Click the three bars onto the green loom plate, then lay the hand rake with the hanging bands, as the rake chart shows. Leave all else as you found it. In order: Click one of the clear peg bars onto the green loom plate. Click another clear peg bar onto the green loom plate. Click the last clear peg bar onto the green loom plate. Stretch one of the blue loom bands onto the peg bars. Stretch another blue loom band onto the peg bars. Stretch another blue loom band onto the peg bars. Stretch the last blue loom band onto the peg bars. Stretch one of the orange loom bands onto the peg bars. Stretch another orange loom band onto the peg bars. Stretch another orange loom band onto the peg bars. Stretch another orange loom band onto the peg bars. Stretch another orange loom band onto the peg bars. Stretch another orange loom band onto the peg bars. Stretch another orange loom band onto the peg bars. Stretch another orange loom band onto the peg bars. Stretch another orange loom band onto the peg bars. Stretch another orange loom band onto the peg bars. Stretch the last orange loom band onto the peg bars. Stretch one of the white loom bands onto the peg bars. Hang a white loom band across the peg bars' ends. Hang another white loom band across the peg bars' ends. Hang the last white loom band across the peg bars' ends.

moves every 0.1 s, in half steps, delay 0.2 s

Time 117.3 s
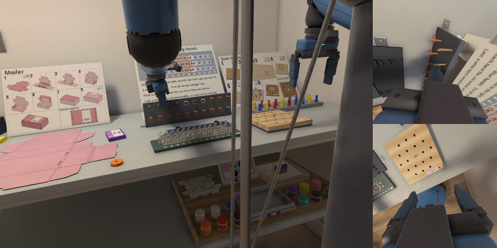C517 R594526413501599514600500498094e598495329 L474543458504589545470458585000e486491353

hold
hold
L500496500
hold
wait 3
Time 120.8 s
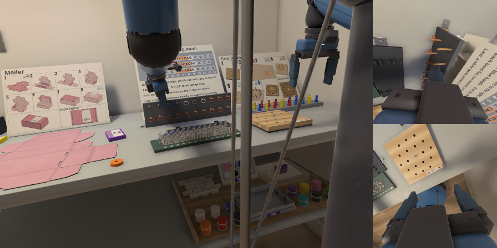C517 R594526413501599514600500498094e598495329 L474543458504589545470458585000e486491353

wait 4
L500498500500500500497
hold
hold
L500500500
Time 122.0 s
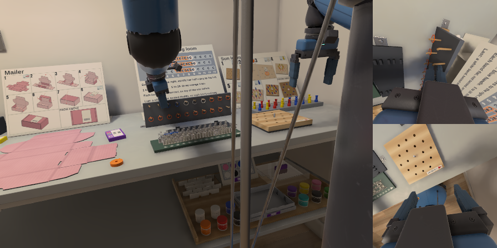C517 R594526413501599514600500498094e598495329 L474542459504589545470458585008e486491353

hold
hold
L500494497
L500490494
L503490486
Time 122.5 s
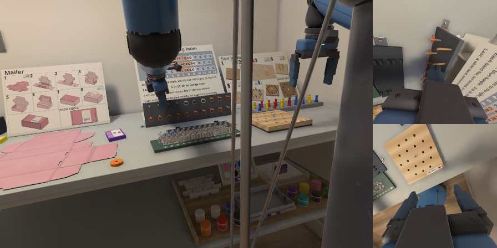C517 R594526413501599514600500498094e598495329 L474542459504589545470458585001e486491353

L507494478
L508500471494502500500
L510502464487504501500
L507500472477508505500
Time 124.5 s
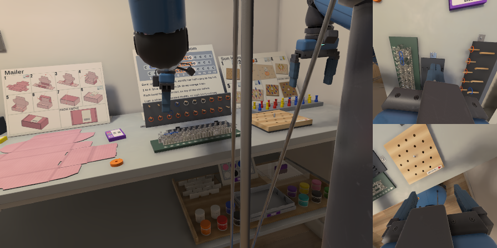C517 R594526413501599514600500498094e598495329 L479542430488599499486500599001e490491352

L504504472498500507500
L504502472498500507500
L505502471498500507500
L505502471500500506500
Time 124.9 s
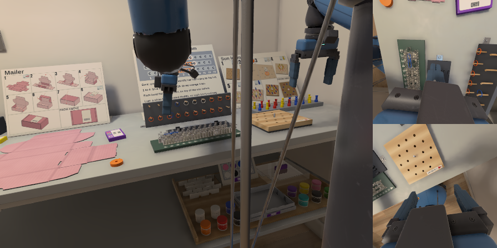C517 R594526413501599514600500498094e598495329 L480543424482598498486500599001e491493346

L505504471500500506500
L505502473500504506500
L504502475501510507500
L502502479504522504500
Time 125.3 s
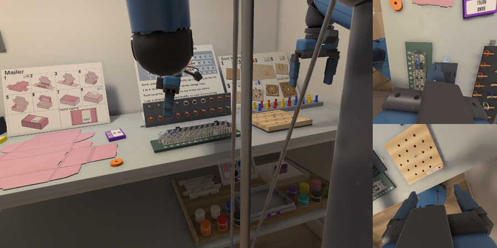C517 R594526413501599514600500498094e598495329 L481544417478597497487500599001e491494340

L502502485507536502500
L503502489510548502500
L505500493513558505500
L505500493512562508500
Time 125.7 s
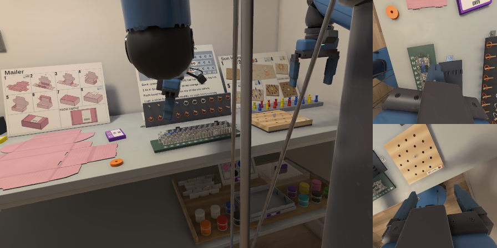C517 R594526413501599514600500498094e598495329 L481544413475597507508495600001e491495331

L505500493515564511500
L505500493515562513500
L506498492515562516500
L507498493516560520500
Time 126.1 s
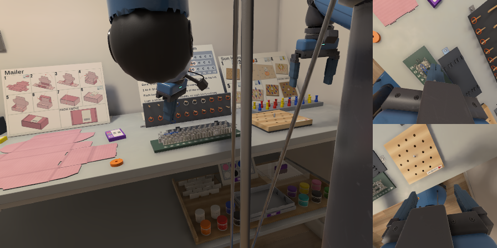C517 R594526413501599514600500498094e598495329 L482544412477593528554488583001e490495317

L509498492516558523500
L507498490515552525500
L507498490513544523500
L506502492511532517500
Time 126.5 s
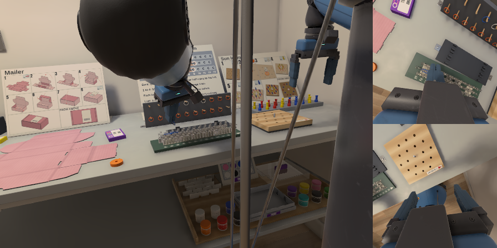C517 R594526413501599514600500498094e598495329 L484544411480586547584490554001e489492303

L503506494508520512500
L501512499504510507500
L500514500
hold
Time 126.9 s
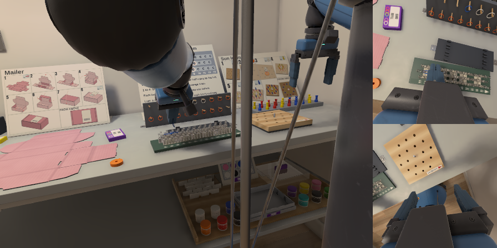C517 R594526413501599514600500498094e598495329 L485545409482579559596500529001e488490295

hold
L500500500
hold
hold
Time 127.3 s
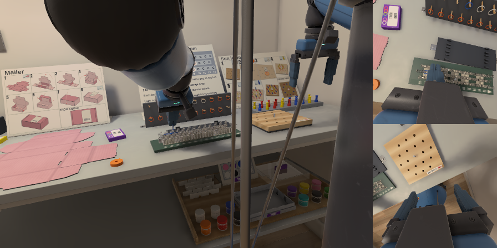C517 R594526413501599514600500498094e598495329 L485546409482579559596500529001e488490295

L500506500
L501512501503500500500
L503516500
L504518499
L506522497
L507518496
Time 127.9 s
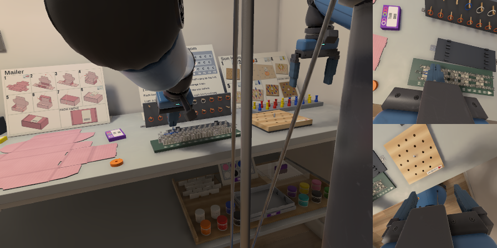C517 R594526413501599514600500498094e598495329 L485547410482578560596500529001e488490295

L508502503
L510500505497500500500
L510500505496500498500
L513500505494500497500
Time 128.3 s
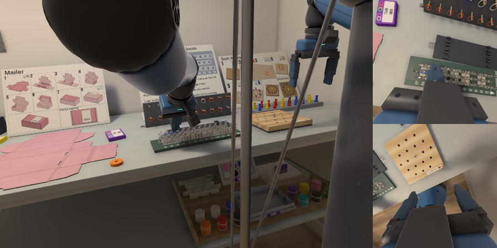C517 R594526413501599514600500498094e598495329 L487550409482578560596500529001e487490296

L513500505493500498500
L510500505493500498500
L508500503492500497500
L506500503487500495500
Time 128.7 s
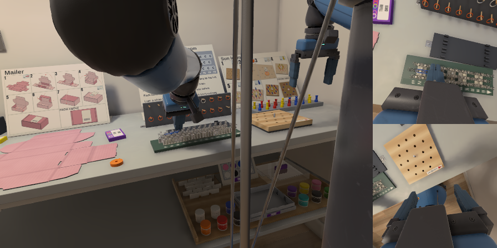C517 R594526413501599514600500498094e598495329 L489551410483581556596500529001e487491299

L504500504485500495500
L504500504483500494500
L503502503483500494500
L503502503485500495500
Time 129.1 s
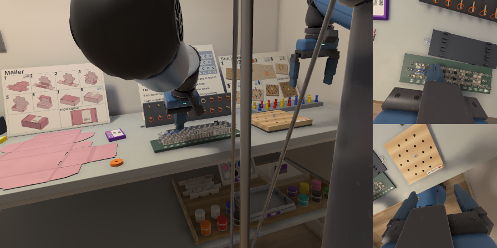C517 R594526413501599514600500498094e598495329 L491551411486587548596500529001e488492303

L503502503485500495500
L503502500485500495500
L504502502485500495500
L503502503485500495500
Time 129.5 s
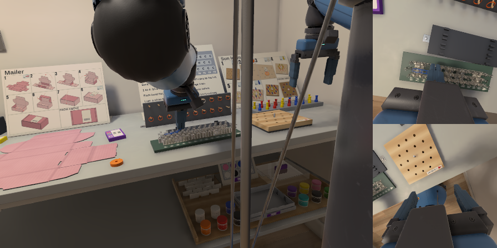C517 R594526413501599514600500498094e598495329 L491551412489592537596500529001e489494310

L503502503485500495500
L503500503485500495500
L503502503485500495500
L504502504485500495500
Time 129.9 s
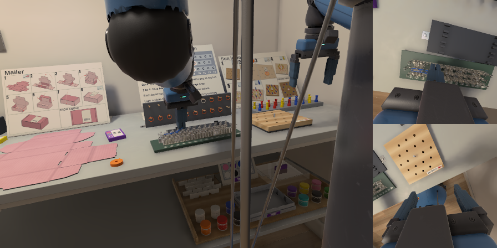C517 R594526413501599514600500498094e598495329 L492552412492596526596500529001e490495316

L504502504483500494500
L504502502483500494500
L504502502485500495500
L504502502485500495500
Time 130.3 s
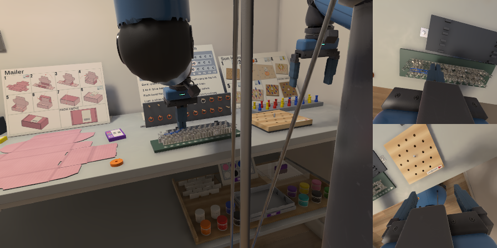C517 R594526413501599514600500498094e598495329 L492552413496599514596500529001e491495324

L504502502485500495500
L504502502487500495500
L504502496
L505500493
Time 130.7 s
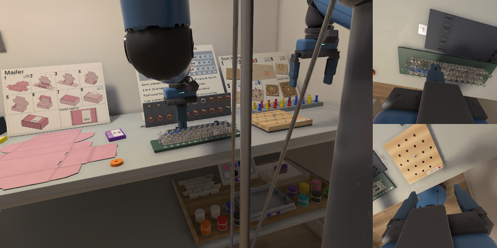C517 R594526413501599514600500498094e598495329 L493553413500600502596500529001e491495331

L506500489500504500500
L506500492500510500500
L506500495500520500500
L506500497500534500500
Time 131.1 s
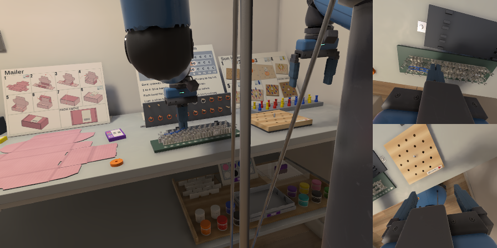C517 R594526413501599514600500498094e598495329 L494553411500600500596500527001e491495332

L507500499500550500500
L509500498500562500500
L510500496499568499500
L510500496499572499500
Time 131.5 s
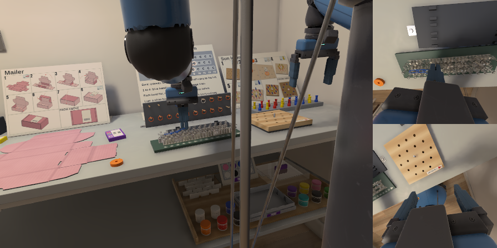C517 R594526413501599514600500498094e598495329 L495553411500600500600500496001e491495331

L509500495500574500500
L509500495500572500500
L509500495500572500500
L507500493500572500500
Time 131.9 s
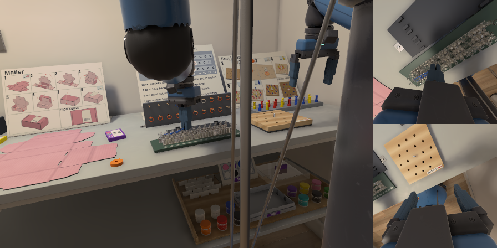C517 R594526413501599514600500498094e598495329 L496553410500600500586500450001e491495331

L506500492499572499500
L505500490499572499500
L502500490501572499500
L502500490501570499500
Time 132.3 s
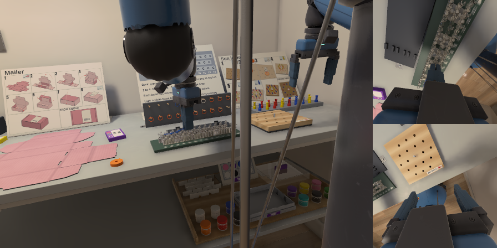C517 R594526413501599514600500498094e598495329 L498553409500600499541500409001e491495329

L503500492499564499500
L502500493499552496500
L500500494498530489500
L500498497497512481500
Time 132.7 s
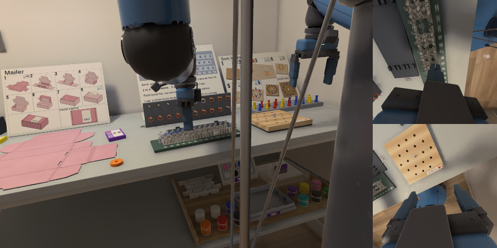C517 R594526413501599514600500498094e598495329 L498553407500600500491500400001e491495328

L500498497495502480500
L500500500495500480500
L500498500495502480500
L500498500497502481500
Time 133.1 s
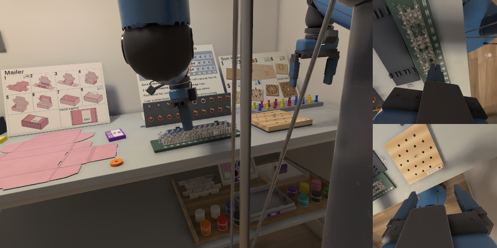C517 R594526413501599514600500498094e598495329 L498552406513599497481499402001e491495328

L500500500498502480500
L500500500497502479500
L500498500495502480500
L500498500495502480500
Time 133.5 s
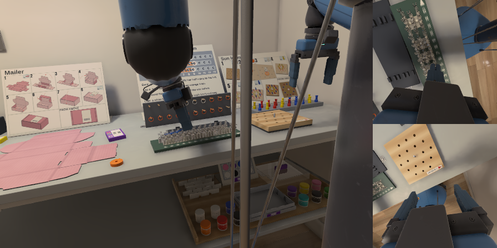C517 R594526413501599514600500498094e598495329 L497552407528596494479500402001e491495330

L499500499497500481500
L500500497497500481500
L500498497498502486500
L500500494499502493500
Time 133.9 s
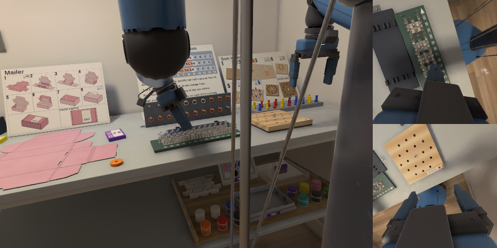C517 R594526413501599514600500498094e598495329 L497552407542590490478500402001e489495334

L499500490
L499500490
L499500493
hold
